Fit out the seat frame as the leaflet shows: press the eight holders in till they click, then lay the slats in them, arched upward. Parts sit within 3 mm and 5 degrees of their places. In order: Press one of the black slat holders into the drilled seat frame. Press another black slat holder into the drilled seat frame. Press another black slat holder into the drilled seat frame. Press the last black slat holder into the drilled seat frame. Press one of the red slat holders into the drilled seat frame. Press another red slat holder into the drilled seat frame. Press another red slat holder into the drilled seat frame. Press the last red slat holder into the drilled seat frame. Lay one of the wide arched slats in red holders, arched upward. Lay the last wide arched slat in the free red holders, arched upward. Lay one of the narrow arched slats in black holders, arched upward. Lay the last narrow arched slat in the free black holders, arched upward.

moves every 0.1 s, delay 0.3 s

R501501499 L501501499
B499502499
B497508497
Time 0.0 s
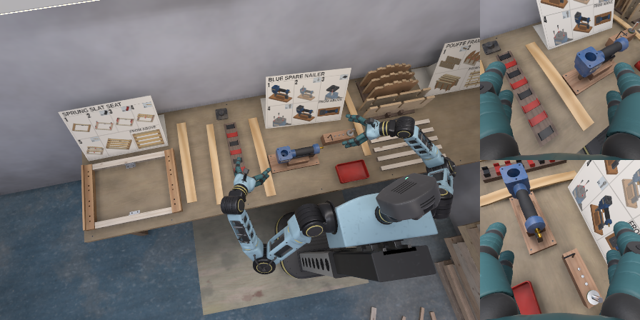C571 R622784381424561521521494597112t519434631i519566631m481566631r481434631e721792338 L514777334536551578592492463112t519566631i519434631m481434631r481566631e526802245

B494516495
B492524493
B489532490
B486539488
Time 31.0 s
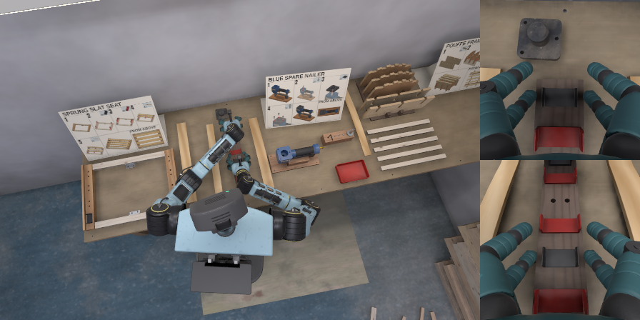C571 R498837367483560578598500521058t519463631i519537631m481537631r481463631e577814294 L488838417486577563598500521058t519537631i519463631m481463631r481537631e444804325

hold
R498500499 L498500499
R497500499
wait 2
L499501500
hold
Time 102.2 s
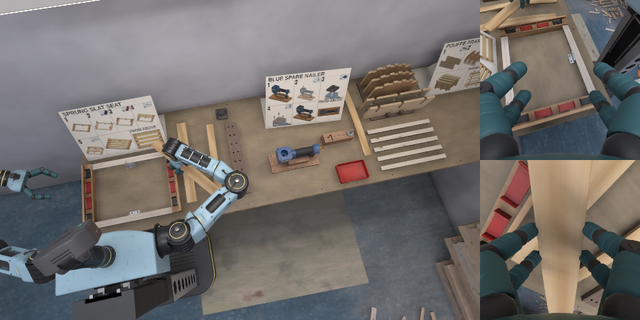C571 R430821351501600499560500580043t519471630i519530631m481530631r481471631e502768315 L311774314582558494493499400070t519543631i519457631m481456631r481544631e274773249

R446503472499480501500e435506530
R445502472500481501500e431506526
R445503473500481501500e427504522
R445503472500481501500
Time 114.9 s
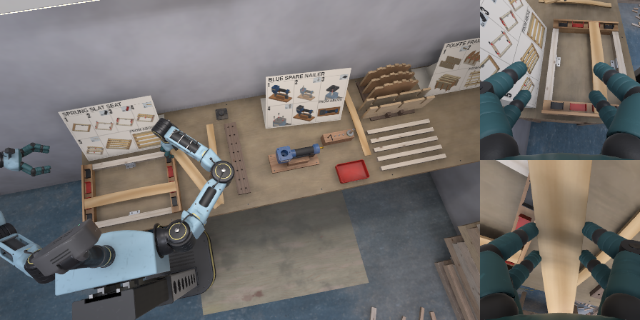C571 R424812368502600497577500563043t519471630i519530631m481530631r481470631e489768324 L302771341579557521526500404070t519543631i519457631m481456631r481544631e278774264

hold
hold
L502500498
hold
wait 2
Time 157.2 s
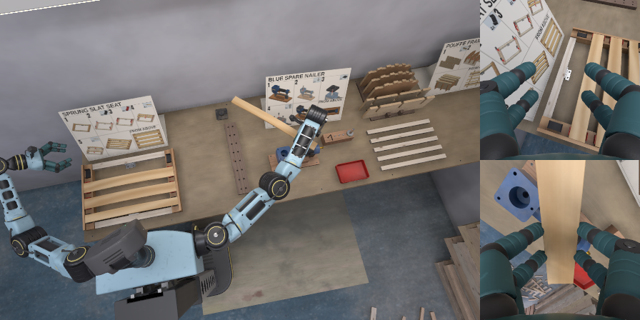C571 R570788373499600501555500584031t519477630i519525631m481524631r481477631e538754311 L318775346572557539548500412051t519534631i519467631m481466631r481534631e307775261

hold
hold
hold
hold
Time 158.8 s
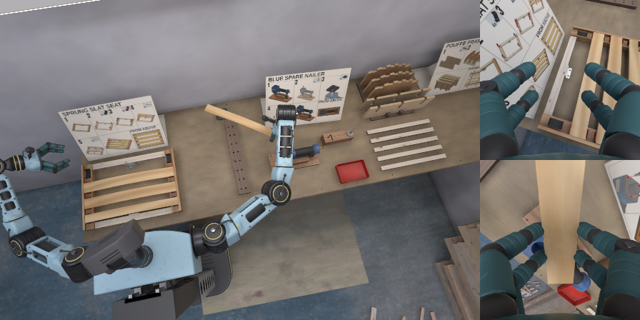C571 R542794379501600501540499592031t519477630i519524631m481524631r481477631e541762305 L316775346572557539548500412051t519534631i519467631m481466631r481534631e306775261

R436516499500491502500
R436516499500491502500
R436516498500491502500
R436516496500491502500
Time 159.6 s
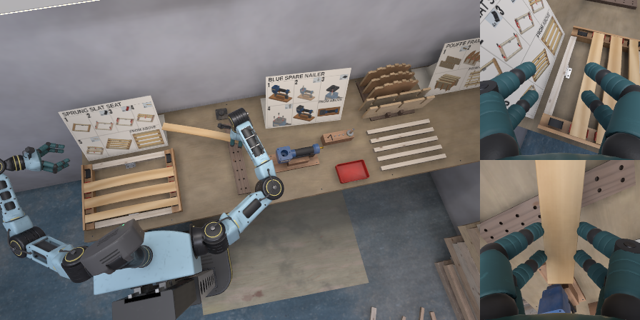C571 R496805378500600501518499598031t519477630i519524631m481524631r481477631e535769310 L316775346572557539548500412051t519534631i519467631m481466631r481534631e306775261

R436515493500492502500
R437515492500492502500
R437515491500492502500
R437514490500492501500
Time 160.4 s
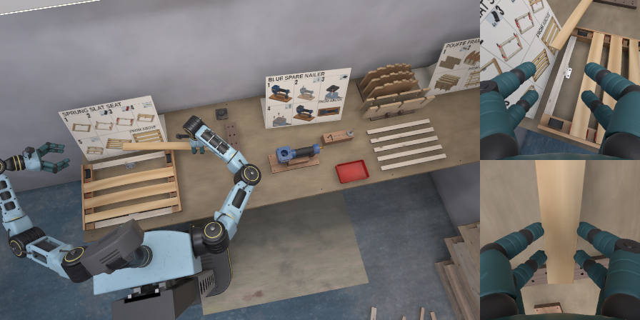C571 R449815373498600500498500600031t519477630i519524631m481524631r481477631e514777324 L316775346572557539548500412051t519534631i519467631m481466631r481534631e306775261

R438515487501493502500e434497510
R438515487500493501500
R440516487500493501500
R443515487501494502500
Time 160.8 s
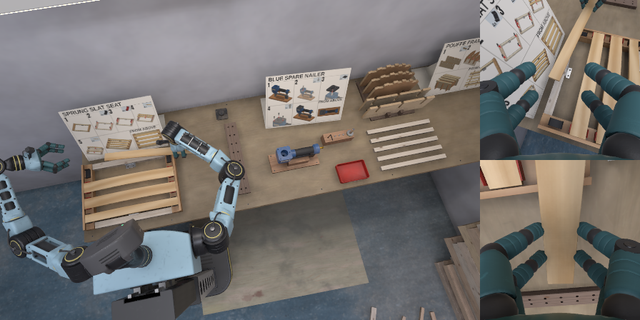C571 R426821370498600500490500599031t519477630i519525631m481524631r481477631e498779328 L316775346572557539548500412051t519534631i519467631m481466631r481534631e306775260

R453515487501495502500
R466514490501496502500
R482510493
hold
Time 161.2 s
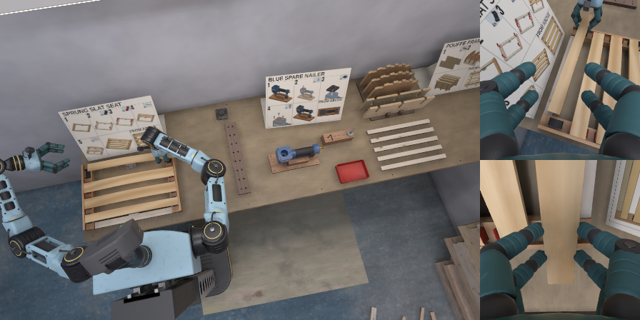C571 R404826366498600499482500598031t519477630i519525631m481524631r481477631e479779329 L316775346572557539548500412051t519534631i519467631m481466631r481534631e306775260

hold
Rt500518494
R502500499
hold
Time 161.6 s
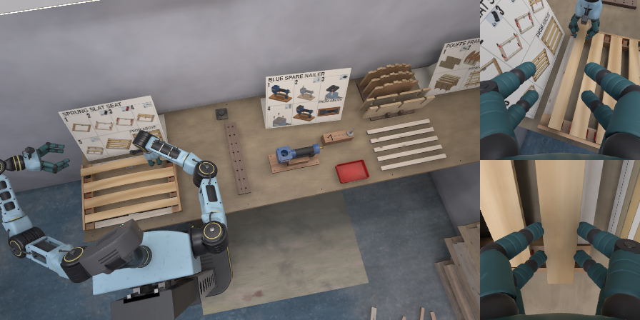C571 R397829364498600500479500598031t519477630i519524631m481524631r481477631e471779328 L316775346572557539548500412051t519534631i519467631m481466631r481534631e306775260

hold
R503503499
R503506499500500500500
R503509499500500499500
R502510498
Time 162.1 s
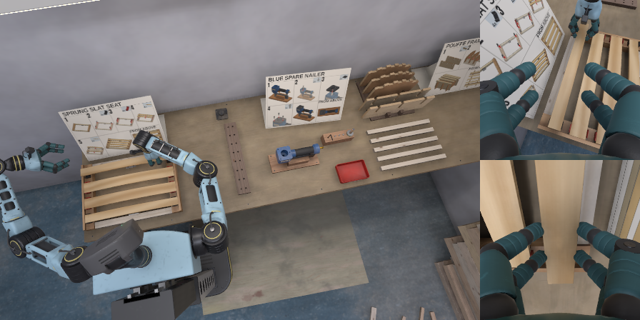C571 R397829364497600500479500598032t519477630i519524631m481524631r481477631e471779328 L316775346572557539548500412051t519534631i519467631m481466631r481534631e306775260

R502509498500500499500
R502508498
R502506498
R502505498
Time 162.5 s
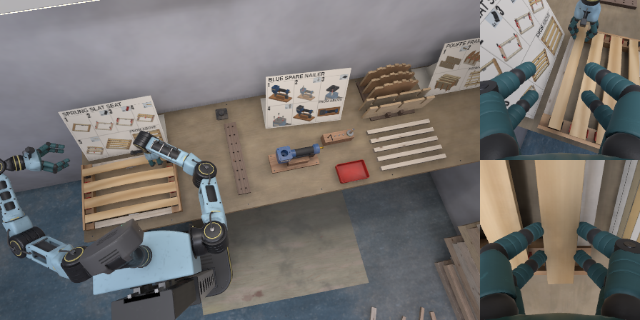C571 R397832364499600500479500598032t519477630i519524631m481524631r481477631e470780327 L316775346572557539548500412051t519534631i519467631m481466631r481534631e306775260

R500503498
R499503497
R500505497500500502500
R501507498500500503500
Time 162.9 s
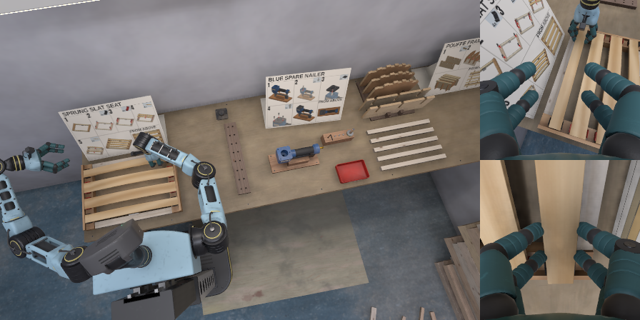C571 R397834364500600500479500598032t519477630i519524631m481524631r481477631e469781327 L316775346572557539548500412051t519534631i519467631m481466631r481534631e306775260

R502508498500500504500
R503507499
R503505499499500502500
R504503499
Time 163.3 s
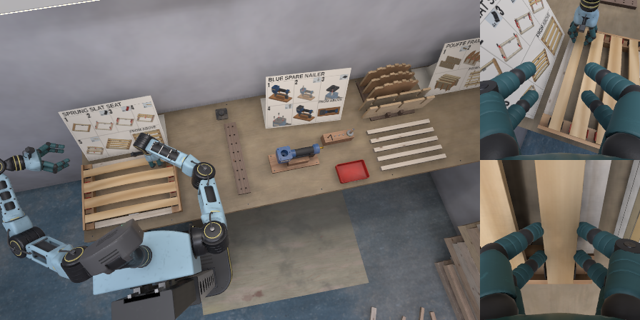C571 R396836364499600500479500598031t519477631i519524631m481524631r481476631e469781326 L317775346572557539548500412051t519534631i519467631m481466631r481534631e306775260

hold
hold
Rt500514496i500475490m500476490r500524491
Rt500505499i500491498m500491498r500508498
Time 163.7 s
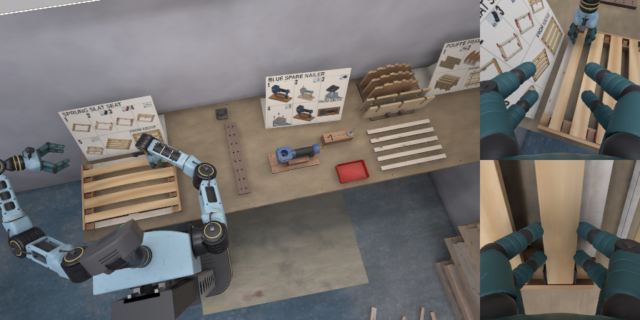C571 R396837364497600499479500598031t519476631i519524631m481524631r481476631e470783326 L316775346572557539548500412051t519534631i519467631m481466631r481534631e306775260

Rt500499500i500501500m500501500r500499500
Rt500497500i500503500m500503500r500497500
Rt500495500i500505500m500505500r500496500
Rt500491500i500509500m500509500r500491500
Rt500493500i500507500m500507500
Ri500504500r500495500
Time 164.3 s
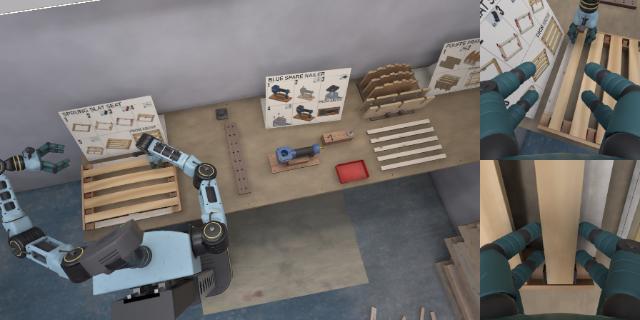C571 R396837364496600499479500598037t519473631i519527631m481527631r481473631e470783326 L316775346572557539548500412051t519534631i519467631m481466631r481534631e306775260

Rt500499500
hold
hold
hold
hold
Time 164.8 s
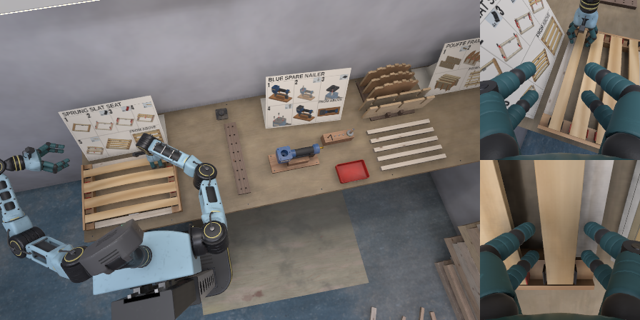C571 R397838364496600499479500598051t519466631i519534631m481534631r481466631e470783326 L316775346572557539548500412051t519534631i519467631m481466631r481534631e306775260

hold
R504500499
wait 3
R502491499
R504480499
R511468498500500504500
R522462497498500508500e515489507
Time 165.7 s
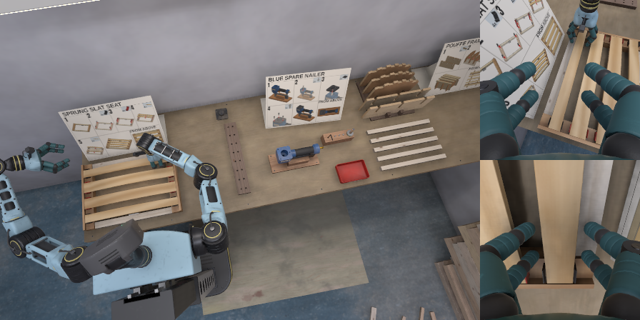C571 R397837364496600499479500598051t519466631i519534631m481534631r481466631e471783326 L316775346572557539548500412051t519534631i519467631m481466631r481534631e306775260

R535461496497500514500
R545463496495500518500
R550466495495500520500
R552469496494500521500
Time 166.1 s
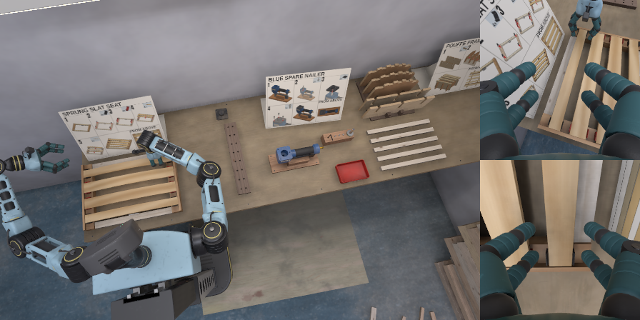C571 R399828364492600499479499598051t519466631i519534631m481534631r481466631e477781328 L316775346572557539548500412051t519534631i519467631m481466631r481534631e306775260

R552471496494500521500
R552472496494500521500
R553474496494500521500
R553475496494500521500
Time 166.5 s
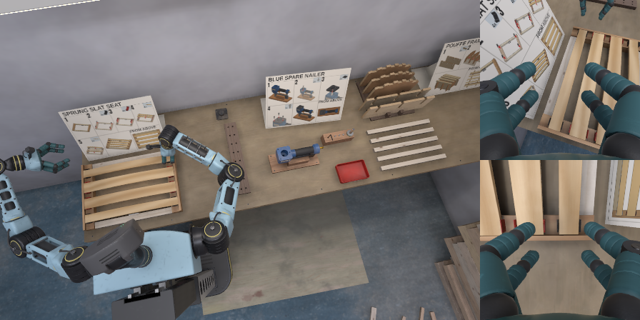C571 R415814362470595495479498598051t519466631i519534631m481534631r481466631e500783326 L317775346572557539548500412051t519534631i519467631m481466631r481534631e306775261

R553477496494499521500
R553479496494499521500
R552481496494499521500
R550484496495500520500
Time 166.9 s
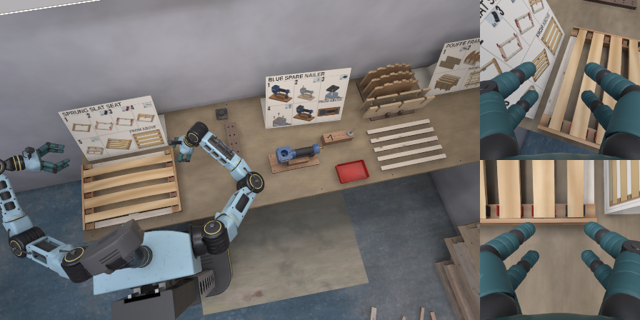C571 R432804361446584490480498598051t519466631i519534631m481534631r481466631e520785317 L316775346572557539548500412051t519534631i519467631m481466631r481534631e306775261

R542491497496500517500e516498483
R532498498496500513500e509499489
R520502499497499508500
R510503499
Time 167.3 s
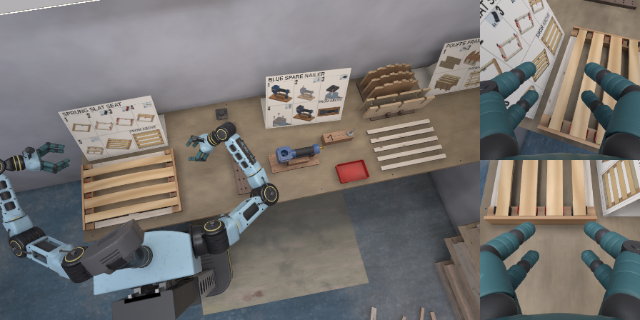C571 R450795359427567486479499598051t519466631i519534631m481534631r481466631e533785306 L316775346572557539548500412051t519534631i519467631m481466631r481534631e306775261

hold
hold
hold
hold
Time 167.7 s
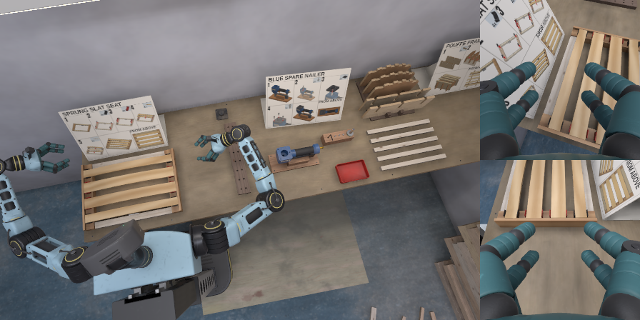C571 R457794359420558483479499598051t519466631i519534631m481534631r481466631e537784301 L316775346572557539548500412051t519534631i519467631m481466631r481534631e306774261

hold
R502503500
R502504500
hold
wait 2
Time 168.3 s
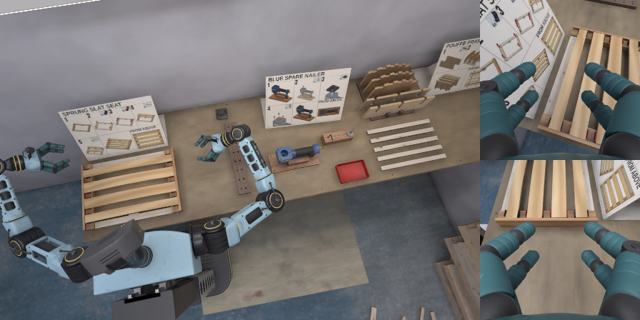C571 R457795359420558483479499598051t519466631i519534631m481534631r481466631e537784301 L316775346572557539548500412051t519534631i519467631m481466631r481534631e306774261

hold
hold
hold
hold
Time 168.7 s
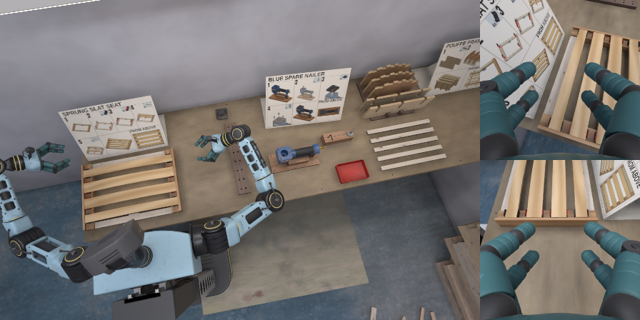C571 R458795359420558483479500598051t519466631i519534631m481534631r481466631e537784301 L316775346572557539548500412051t519534631i519467631m481466631r481534631e306774261

hold
hold
hold
hold
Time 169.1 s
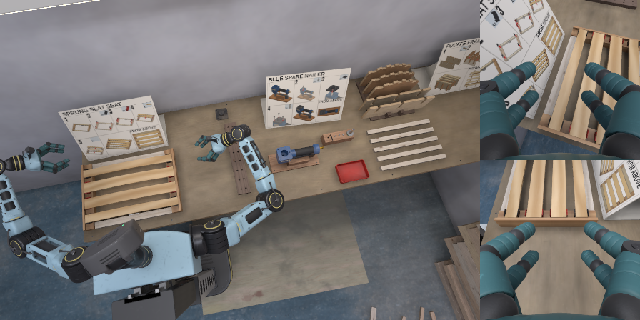C571 R457795359420558483479500598051t519466631i519534631m481534631r481466631e537784301 L316775346572557539548500412051t519534631i519467631m481466631r481534631e306774261

done
